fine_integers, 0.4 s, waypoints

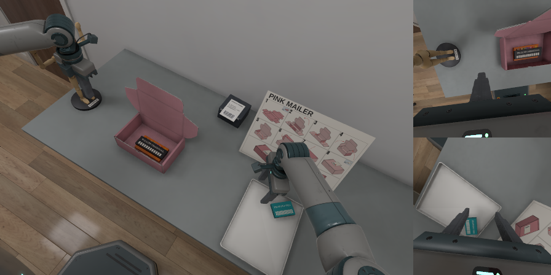R 643 -392 120, -1 1 -100, 89 46 0, 77. L 594 334 222, 0 0 -100, -3 -100 0, 0. Base. Camera 239 -290 918, 51 19 -84, 48 -87 10
64314,-39216,12015,-16275,-26767,-15,7693,59442,33356,22162,-31403,464,-45,0,0,0,0

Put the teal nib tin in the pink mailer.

65908,-50391,8709,-13603,-28364,58,7993,59464,33327,22156,-31404,464,-39,31,0,0,0
